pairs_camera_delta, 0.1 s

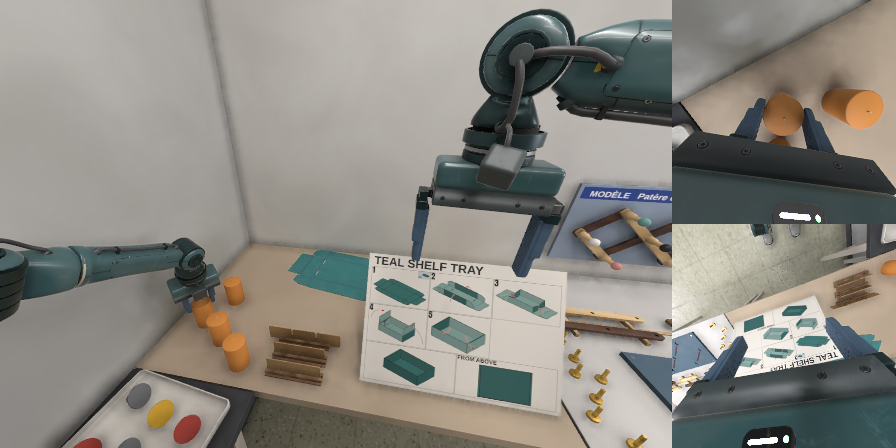R 166 42 312, 0 89 45, -96 -13 25, 110. L -388 225 705, -19 75 64, 76 -30 58, 51. Base. Head 16 27. Camera 1447, 0 -89 -45

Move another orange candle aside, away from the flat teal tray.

R: position x=+0 y=+0 z=+0 | L: position x=+0 y=+0 z=+0 grip=+25
